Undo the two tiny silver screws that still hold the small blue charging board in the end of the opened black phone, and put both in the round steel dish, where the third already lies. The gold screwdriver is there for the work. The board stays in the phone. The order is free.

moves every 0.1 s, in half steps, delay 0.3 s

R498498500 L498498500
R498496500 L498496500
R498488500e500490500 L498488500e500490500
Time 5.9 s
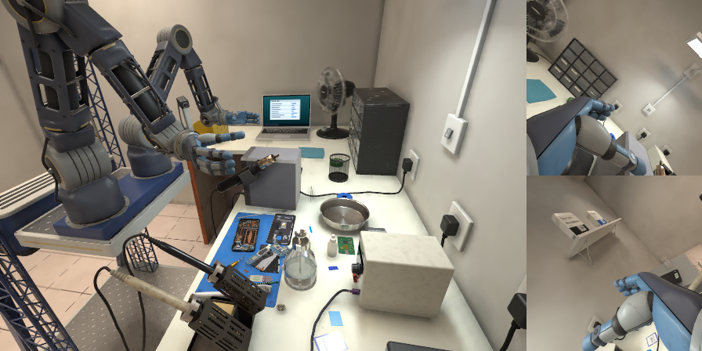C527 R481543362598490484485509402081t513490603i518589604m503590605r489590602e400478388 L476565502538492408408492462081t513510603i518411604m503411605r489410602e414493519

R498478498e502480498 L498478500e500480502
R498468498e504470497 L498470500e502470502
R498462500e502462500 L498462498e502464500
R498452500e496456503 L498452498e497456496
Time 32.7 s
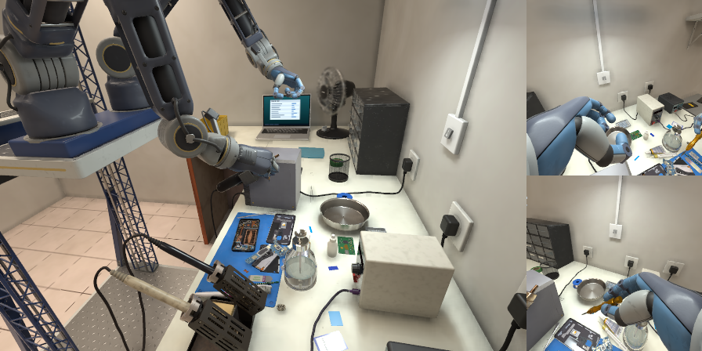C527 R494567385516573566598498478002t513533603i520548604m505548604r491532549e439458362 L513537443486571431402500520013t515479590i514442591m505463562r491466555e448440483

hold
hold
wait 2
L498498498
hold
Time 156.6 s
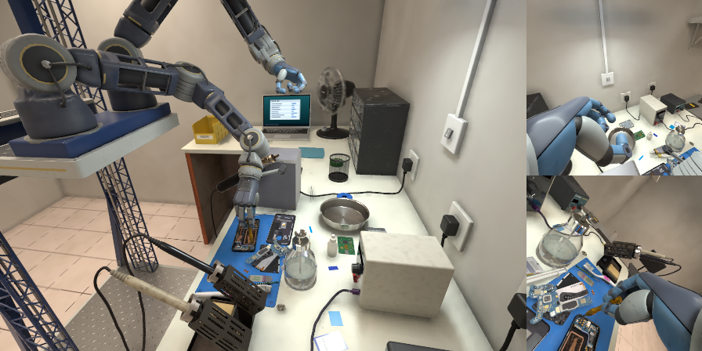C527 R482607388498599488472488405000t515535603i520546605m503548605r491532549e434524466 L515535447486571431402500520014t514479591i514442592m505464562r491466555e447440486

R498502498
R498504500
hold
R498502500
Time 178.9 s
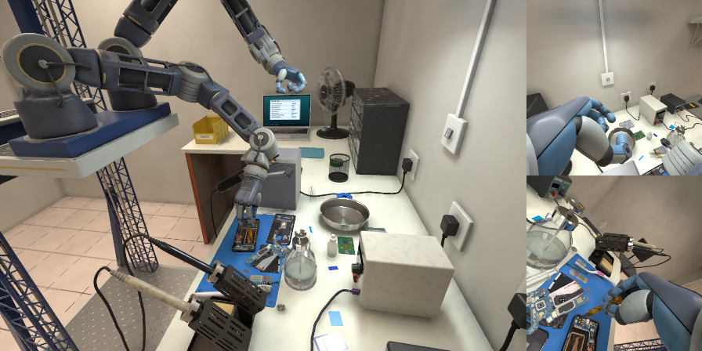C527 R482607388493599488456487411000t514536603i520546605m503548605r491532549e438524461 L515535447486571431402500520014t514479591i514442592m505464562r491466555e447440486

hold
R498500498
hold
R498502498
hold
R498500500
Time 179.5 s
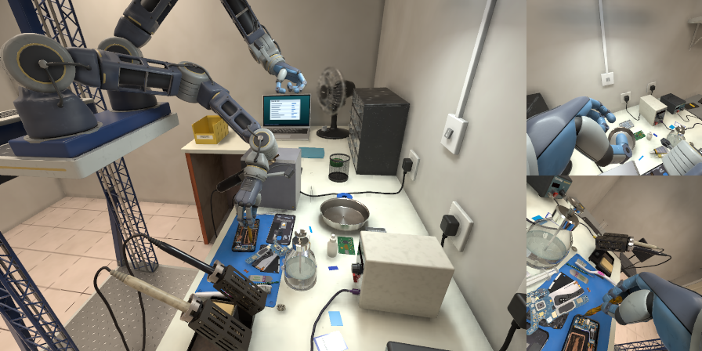C527 R482607388493599488456487411000t514536603i520546605m503548605r491532549e438524461 L515535447486571431402500520014t514479591i514442592m505464562r491466555e447440486

hold
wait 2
R498502500500484500500
R498502500500464500500
R496502503502442500500
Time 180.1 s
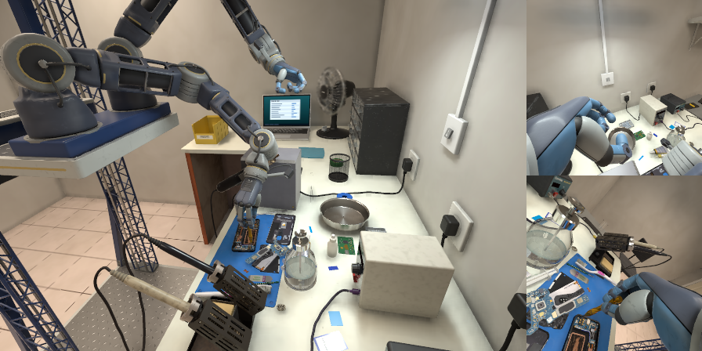C527 R482608388493599488456487411000t514536603i520546605m503548605r491532549e438525461 L515535447486571431402500520014t514479591i514442592m505464562r491466555e447440486

R494502503502426500500
R494502503500426500500
R494502501500432500500e503446508
R494502499500434500500
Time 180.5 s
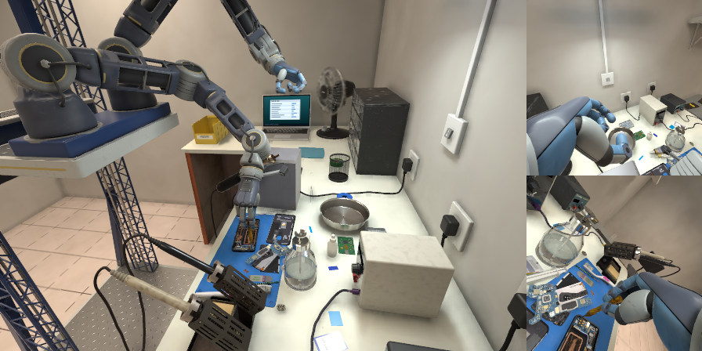C527 R482608388496599488480487403000t514536603i520546605m503548605r491532549e434523466 L515535447486571431402500520014t514479591i514442592m505464562r491466555e447440486

R494502499500436500500
R494502501500436498500
R496500501500436498500
R496500503500426500500
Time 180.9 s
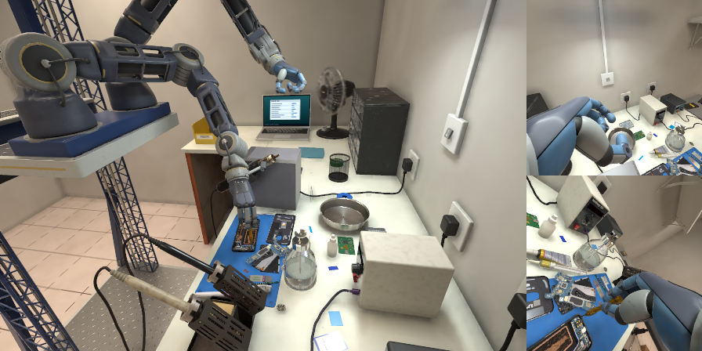C527 R482608388503599487536487408000t514536603i520546605m503548605r491532549e440503462 L515535447486571431402500520014t514479591i514442592m505464562r491466555e447440486

R496500501500410500500e545496417
R496500501502400500500
R494502501502398500500
R494502499502396500500e529542433
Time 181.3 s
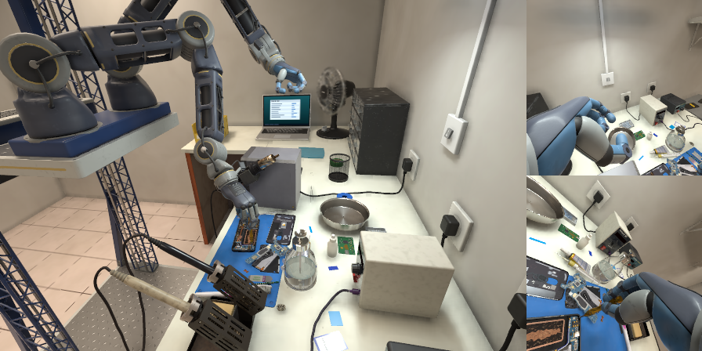C527 R482608388509599490578486438000t514536603i520546605m503548605r491532549e453494443 L515535447486571431402500520014t514479591i514442592m505464562r491466555e447440486

R493502497502396502500e522552440
R493502497502396502500
R495500497502396500500e512558454
R497500494502396500500
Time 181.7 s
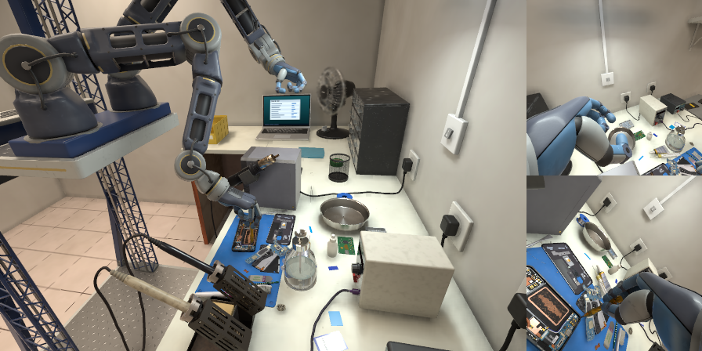C527 R481608388514599499599486509000t515536603i520546605m503548605r491532549e459502429 L515535447486571431402500520014t514479591i514442592m505464562r491466555e447440486

R497502496500396500500e502560471
R497502496500396500500
R498502498500394502500e501538467
R500502498500396502500e504516461
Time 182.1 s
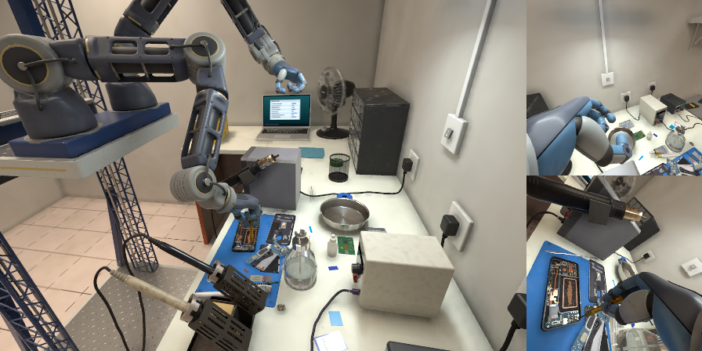C527 R481608388511599508572487568000t515536603i520546605m503548605r491532549e460510423 L515535447486571431402500520014t514479591i514442592m505464562r491466555e447440486

R500502498500396500500e505506465
R501500496500396498500e501510480
R502500498500396500500e500510488
R502502500500396500500
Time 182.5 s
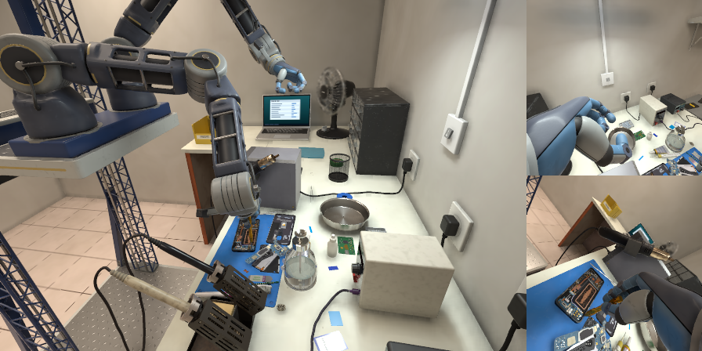C527 R481608387500599513494487599000t515536603i520546605m503548605r491532549e461517415 L515535447486571431402500520014t514479591i514442592m505464562r491466555e447440486

R504502501500396500500
R503502504500396500500
R501502504500396500500
R499502504500402500500
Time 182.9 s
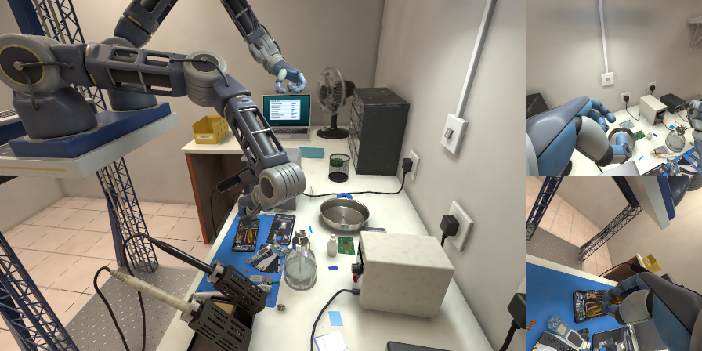C527 R482608387491599510427487567000t515536603i520546605m503548605r491532549e460521416 L515535447486571431402500520014t514479591i514442592m505464562r491466555e447440486

R501502504500414498500
R500502502500432498500
R498502502498448500500
R496502503498466500500
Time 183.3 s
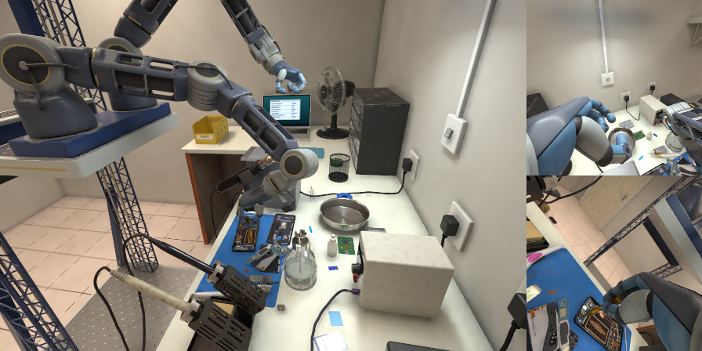C527 R482608387487599503401487508000t515536603i520546605m503548605r491532549e457524427 L515535447486571431402500520014t514479591i514442592m505464562r491466555e447440486

hold
hold
hold
R498498500
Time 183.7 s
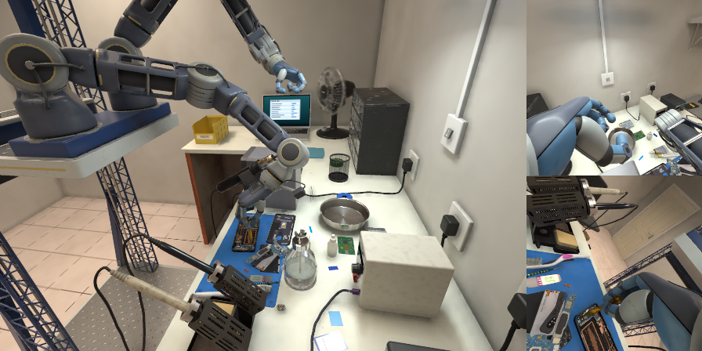C527 R482608388487599497406487469000t515536603i520546605m503548605r491532549e453525438 L515535447486571431402500520014t514479591i514442592m505464562r491466555e447440486

R498494500
R498492500
R498492500500502500500
R498494498500518500500
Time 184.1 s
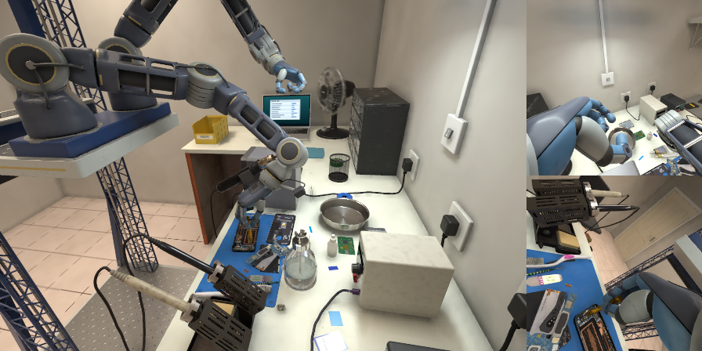C527 R482607387487599497406487468000t514536603i520546605m503548605r491532549e453524439 L515535447486571431402500520014t514479591i514442592m505464562r491466555e447440486

R498496498500538500500
R497498496500562500500
R497498496502580500500
R495498495502596500500
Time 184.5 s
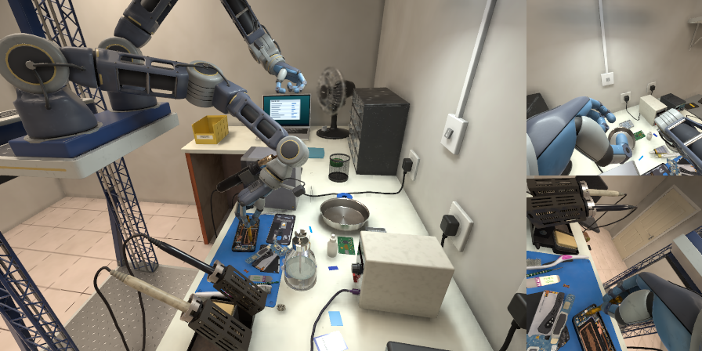C527 R482606387487599498403487477000t514536603i520546605m503548605r491532549e455523435 L515535447486571431402500520014t514479591i514442592m505464562r491466555e447440486

R495498495500606500500e518484429
R493498495500610500500
R493498497500610500500
R494498499500610500500
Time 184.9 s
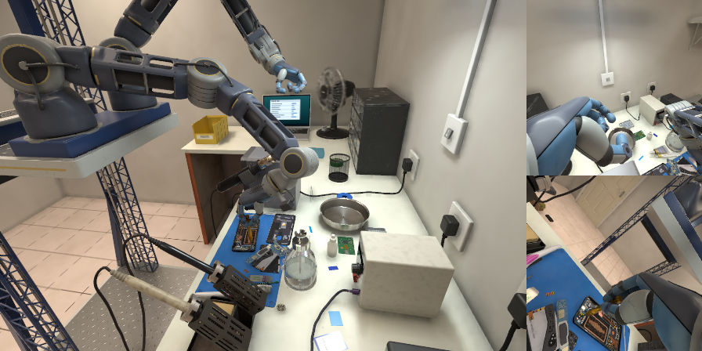C527 R482606387488599505405487529000t514536603i520546605m503548605r491532549e459521422 L515535447486571431402500520014t514479591i514442592m505464562r491466555e447440486

R492498501502608500500e507458477
R492496501502608498500e505458489
R494498501500610500500e503452493
R494498503500610500500e500452502
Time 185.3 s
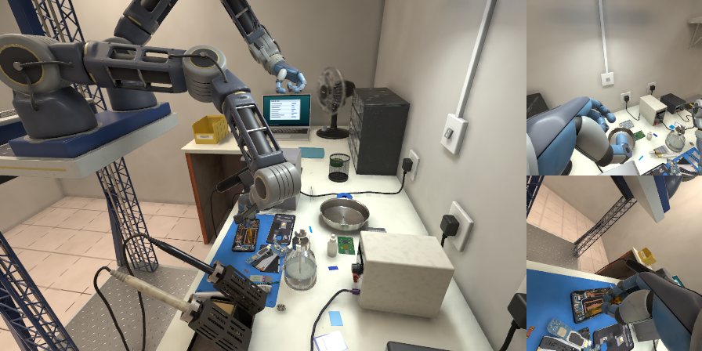C527 R481607387497599513468487594000t514536603i520546605m503548605r491532549e462512411 L515535447486571431402500520014t514479591i514442592m505464562r491466555e447440486

R495498505500608500500
R497498505500608500500e498454512
R497498505500610500500
R499498504500610498500e493460535
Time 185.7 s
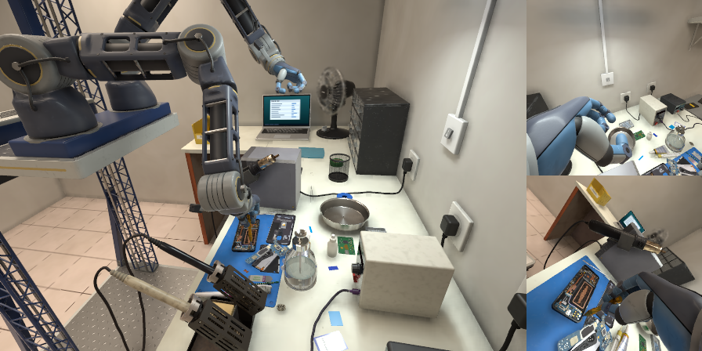C527 R480607387506599512538487591000t514536603i520546605m503548605r491532549e462505411 L515535447486571431402500520014t514479591i514442592m505464562r491466555e447440486

R501498504498608498500
R501498504498606500500e485470561
R503496504498606500500
R503498504498604500500e468486604
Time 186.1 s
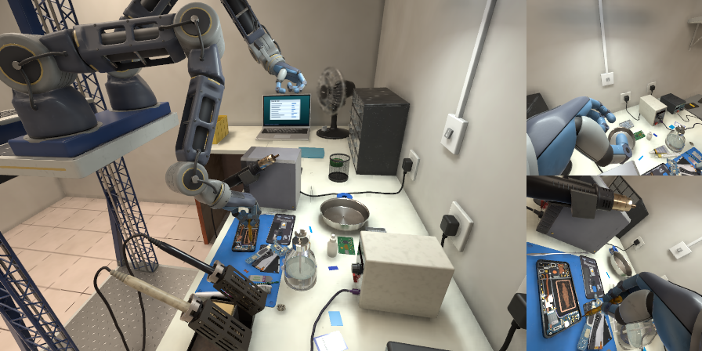C527 R480607388513599504593487534000t514536603i520546605m503548605r491532549e461495415 L515535447486571431402500520014t514479591i514442592m505464562r491466555e447440486

R502498502498602500500e450510643
R505498503498590498500e438530646
R507496505497572496500
R506496501498560498500
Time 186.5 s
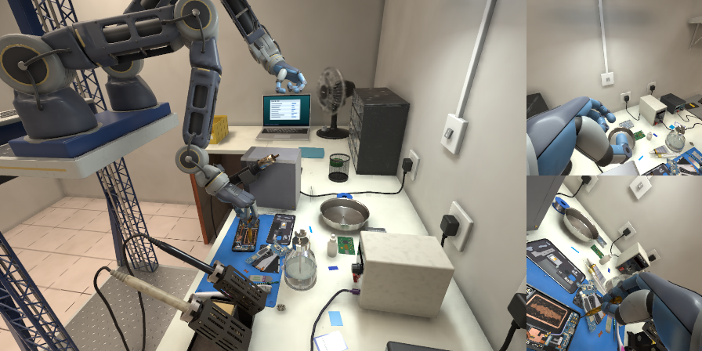C527 R480607388511599493589488457000t514536603i520546605m503548605r491532549e457489431 L515535447486571431402500520014t514479591i514442592m505464562r491466555e447440486

R506498499500556500500
R507500503500556500500e412618604
R509498505500556498500
R504494501498556500500e461584526
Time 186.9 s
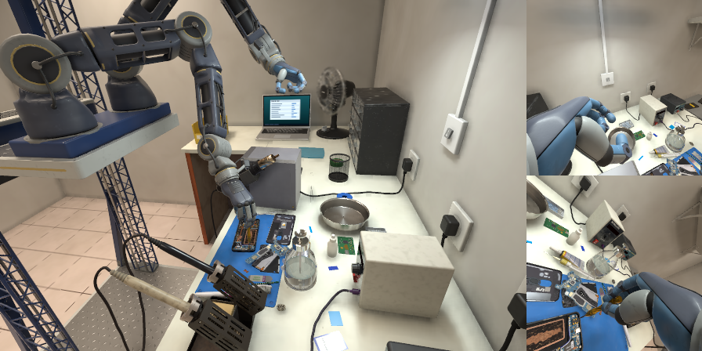C527 R480606388505599488551487415000t514536603i520546605m503548605r491532549e445496455 L515535447486571431402500520014t514479591i514442592m505464562r491466555e447440486

R500496500500558500500e499546492
R499498496500566500500
R499498496500570500500
R499498496500558502500
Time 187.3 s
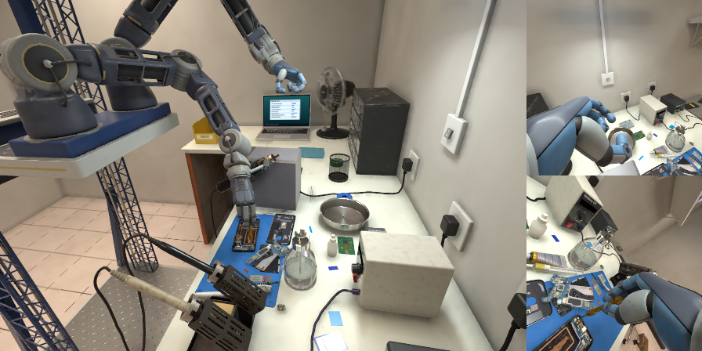C527 R482606389500599487506487401000t514536603i520546605m503548605r491532549e432519469 L515535447486571431402500520014t514479591i514442592m505464562r491466555e447440486

R500498498500542502500
R498500498500522500500
R498500498
hold
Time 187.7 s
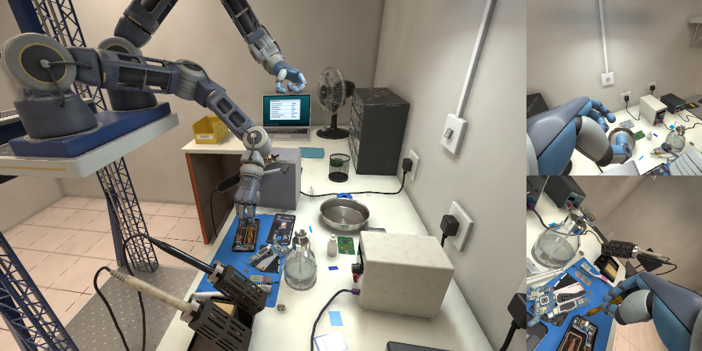C527 R482606388494599488465487407000t514536603i520546605m503548605r491532549e436523464 L515535447486571431402500520014t514479591i514442592m505464562r491466555e447440486

R498500500500500500500
hold
R498500498
hold
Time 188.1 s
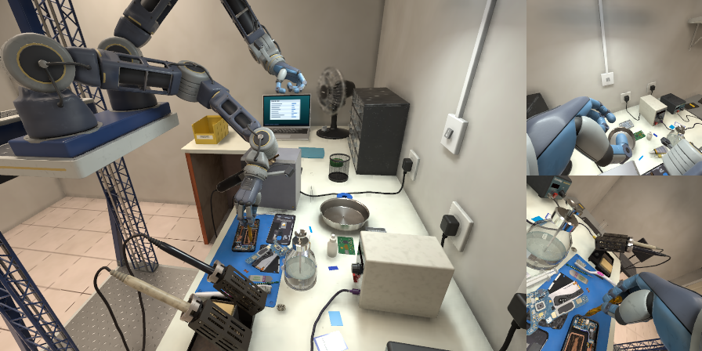C527 R482607388493599489456487411000t514536603i520546605m503548605r491532549e438524461 L515535447486571431402500520014t514479591i514442592m505464562r491466555e447440486

hold
hold
R498500500
hold
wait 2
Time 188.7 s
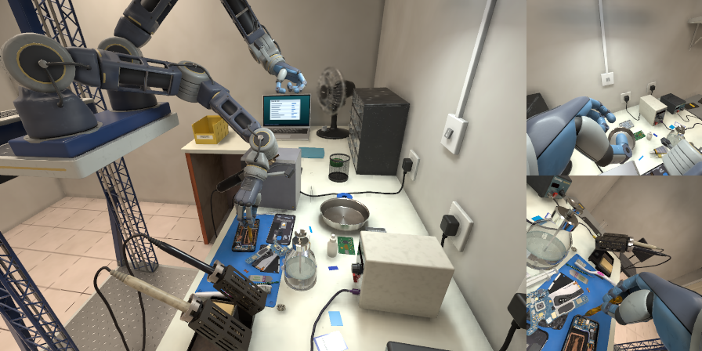C527 R482607388493599489456487411000t514536603i520546605m503548605r491532549e438524461 L515535447486571431402500520014t514479591i514442592m505464562r491466555e447440486

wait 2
R498500498
hold
R498502500
R498502500
hold
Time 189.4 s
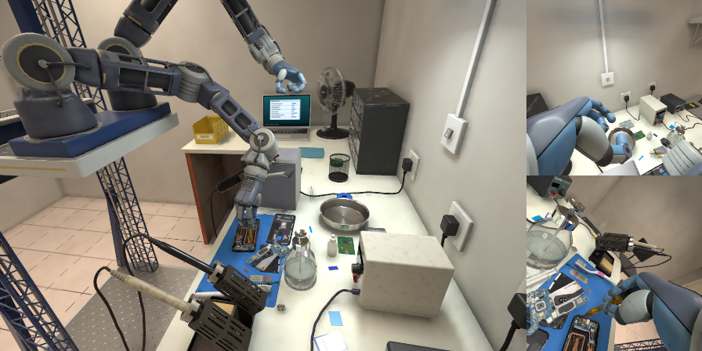C527 R482607388493599489456487411000t514536603i520546605m503548605r491532549e438524461 L515535447486571431402500520014t514479591i514442592m505464562r491466555e447440486

hold
R498502500500484500500
R496502501500464500500
R494502503502442500500
R494502503502428500500
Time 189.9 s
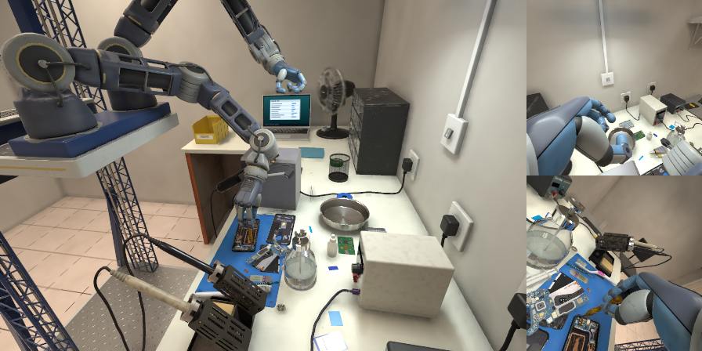C527 R482608388494599488460487409000t514536603i520546605m503548605r491532549e437524462 L515535447486571431402500520014t514479591i514442592m505464562r491466555e447440486

R494502503500426500500
R494502503500430500500
R494502501500432500500
R494502499500432500500
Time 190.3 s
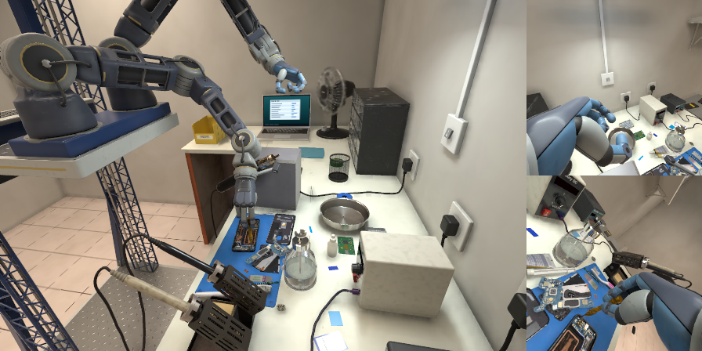C527 R482608388499599487507487401000t514536603i520546605m503548605r491532549e433518469 L515535447486571431402500520014t514479591i514442592m505464562r491466555e447440486

R494502499500434498500e580406399
R496500501500432498500
R496500501500420500500
R496500501500406500500
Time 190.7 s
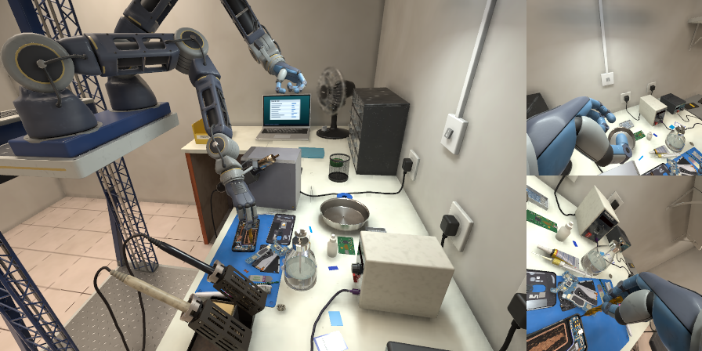C527 R481608388505599488548487413000t514536603i520546605m503548605r491532549e441503462 L515535447486571431402500520014t514479591i514442592m505464562r491466555e447440486

R494502503502400500500e538520426
R492502501502398500500
R494502499502398500500e527542437
R493502497502398502500e522552444
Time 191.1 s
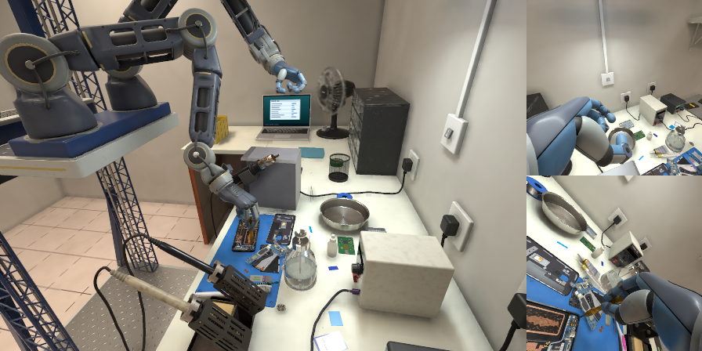C527 R481608388512599493593486466000t514536603i520546605m503548605r491532549e455496439 L515535447486571431402500520014t514479591i514442592m505464562r491466555e447440486

R495502497502398502500
R495502495502398500500e512556454
R495502495502398500500
R497500496500398502500e502556471
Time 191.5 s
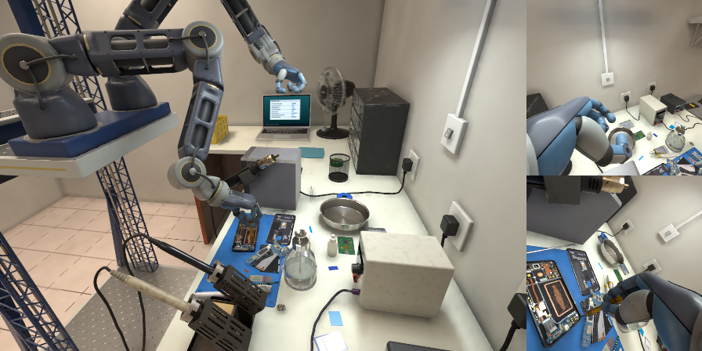C527 R481608388513599503591487539000t514536603i520546605m503548605r491532549e459505427 L515535447486571431402500520014t514479591i514442592m505464562r491466555e447440486

R499502496500398500500
R500502498500398500500e503528465
R500502498500398500500e506508459
R500502498500398500500e506502461
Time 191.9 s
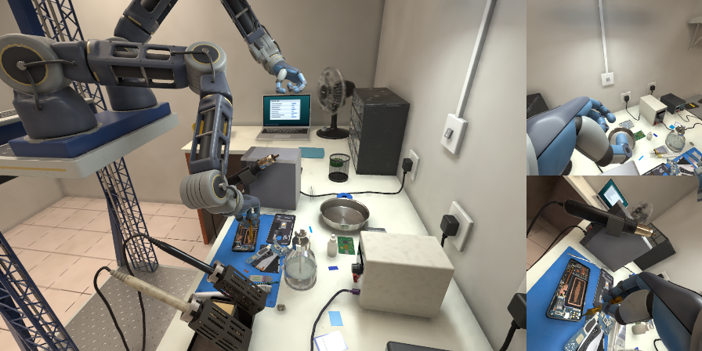C527 R481608387507599511540487591000t514536603i520546605m503548605r491532549e460516420 L515535447486571431402500520014t514479591i514442592m505464562r491466555e447440486

R502500498500398500500
R502500500500398500500e499516492
R502502500500398500500
R504502499500398500500
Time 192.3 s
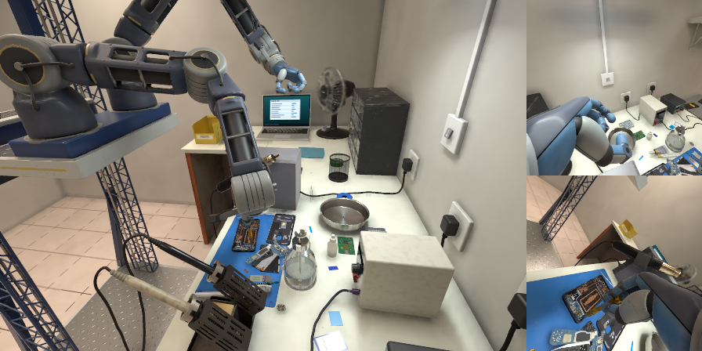C527 R481608387498599513476487596000t514536603i520546605m503548605r491532549e461517414 L515535447486571431402500520014t514479591i514442592m505464562r491466555e447440486

R502500502498398500500
R501500504498398498500
R501502506500398500500
R501502506500400500500
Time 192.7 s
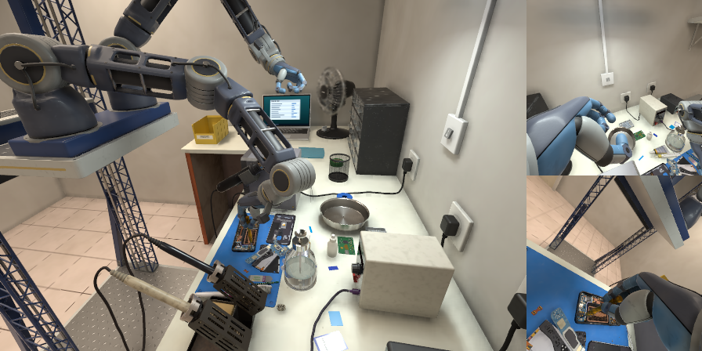C527 R482608387489599507412487545000t514536603i520546605m503548605r491532549e459522419 L515535447486571431402500520014t514479591i514442592m505464562r491466555e447440486

R499502504500410500500
R499500504500424500500
R498500502498440500500
R498500502498456500500
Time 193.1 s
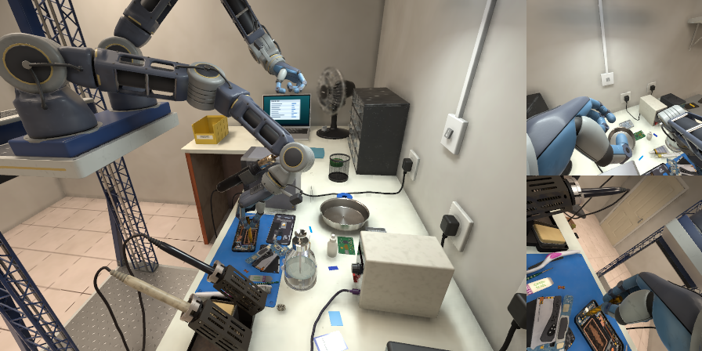C527 R482608387487599499402487482000t514536603i520546605m503548605r491532549e455524431 L515535447486571431402500520014t514479591i514442592m505464562r491466555e447440486

R496500503500476500500
hold
hold
hold
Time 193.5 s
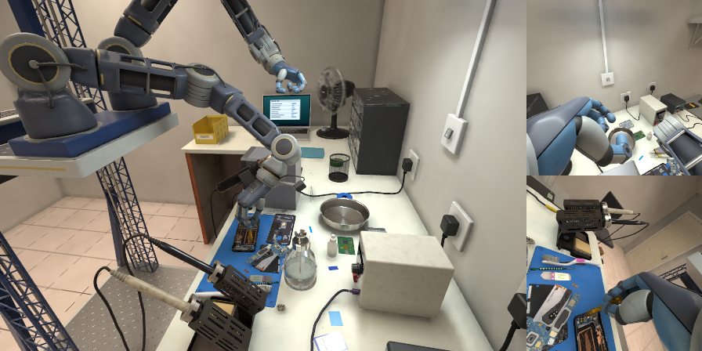C527 R482608387488599494417486446000t514536603i520546605m503548605r491532549e449525445 L515535447486571431402500520014t514479591i514442592m505464562r491466555e447440486

R498498500
R498496500
R498490500
R498484500500502498500
R500474500500516500500e507492491 L495500495
R500462498500536500500 L490502489
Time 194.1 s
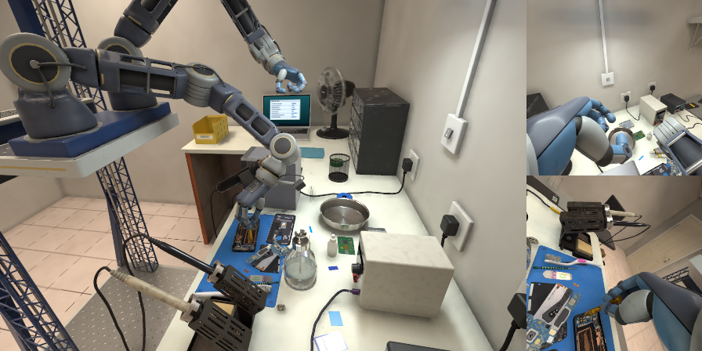C527 R482607388488599494418487445000t514536603i520546605m503548605r491532549e449525446 L515535447486571431402500520014t514479591i514442592m505464562r491466555e447440486

R502450498500556500500 L487502480
R504442497500572502500 L486504476
R508444497500580502500 L486506474
R510452499500582502500 L484506474
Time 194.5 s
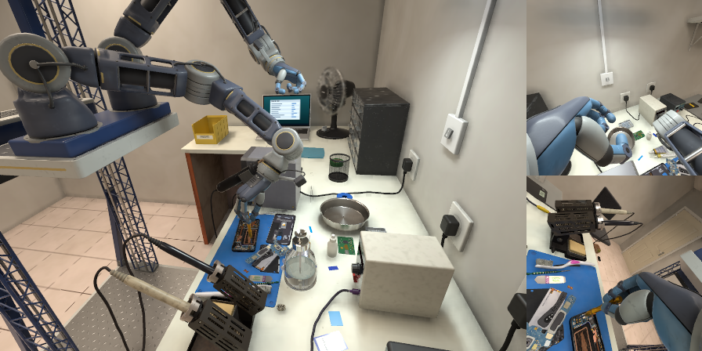C527 R482602388488599495411487456000t514536603i520546605m503548605r491532549e450522444 L514536446486571431402500520014t514479591i514442592m505464562r491466555e447440486

R510460499500580500500e529446421 L484504474
R510464497500580500500e525436420 L486506474
R510466499500580500500e517434425 L486508474
R512470498500580500500e509444438 L486508474
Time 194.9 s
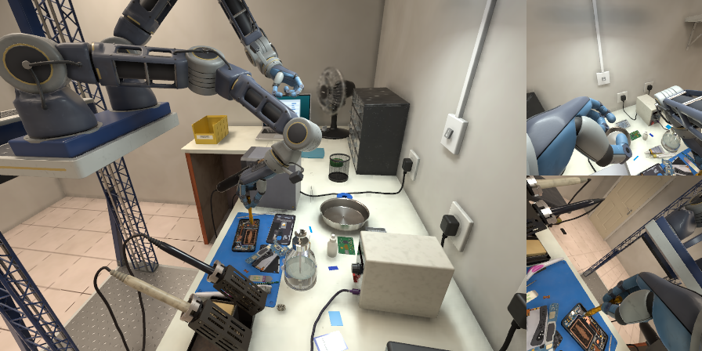C527 R484590388486599504403486519000t514536603i520546605m503548605r491532549e459510426 L511537440486571431402500520014t514479591i514442592m505464562r491466555e447439483

R512470498500580500500e505454453 L484506474
R512470498502580500500e500458470 L484508474
R512470498500580500500e497458482 L486508476
R512474498500580500500 L488510475
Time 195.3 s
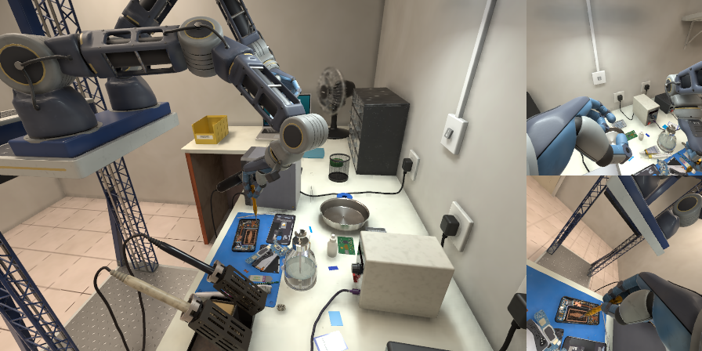C527 R487584387490599510426486565000t514536603i520546605m503548605r491532549e462500415 L509539435486571431402500520014t514479591i514442592m505464562r491466555e448439482

R512474498500580500500 L488508473
R512474498502580500500 L488510473
R510474497504580501500 L486510476
R509476495507578505500e488456504 L486510476
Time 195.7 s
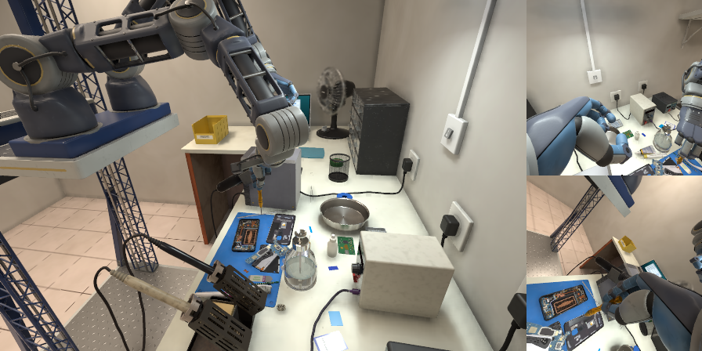C527 R491578387498599514484486598000t514536603i520546605m503548605r491532549e461487410 L506542429486571431402500520014t514479591i514442592m505464562r491466555e449440478

R507478495514576510500e492470499 L488510475
R505482495520576513500e491470495 L490512475
R501484494526574514500e492472485 L490514475
R499486494531570516500e493478479 L488514475
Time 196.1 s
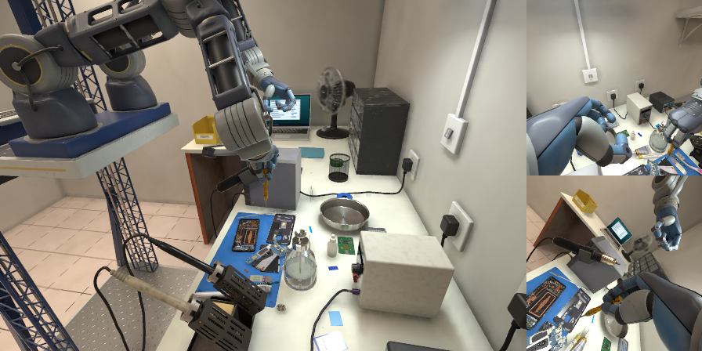C527 R493573387504599516536483592000t514536603i520546605m503548605r491532549e459479410 L504544424486571431402500520014t514479591i514442592m505464562r491466555e450441476

R497490492537568517500e494482475 L490512475
R495492493541566518500e496484472 L491512477
R495492493543564518500e496486470 L491514477
R493494493543562518500e494488473 L491516479
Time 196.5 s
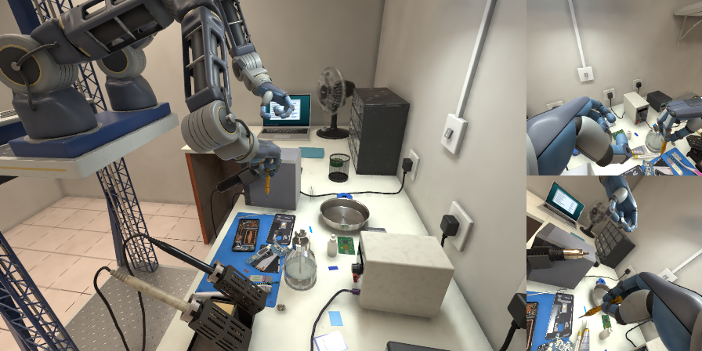C527 R495570386506595532580476555000t514536603i520546605m503548605r491532549e457473407 L502547418486571431402500520014t514479591i514442592m505464562r491466555e452443473

R491496493541554516500e494490475 L493514479
R491496495536544511500e497492476 L493510483
R493498497527534508500e497496482 L494508489
R494500499519524507500 L495506493
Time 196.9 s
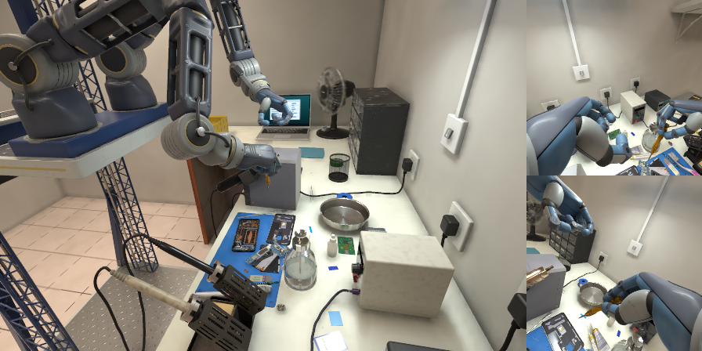C527 R494568385517580558598482496000t514536603i520546605m503548605r491532549e456470400 L501551413486571431402500520014t514479591i514442592m505464562r491466555e455446468

R496498499510512503500 L497502496
hold
R498498500500500500500
L498498500
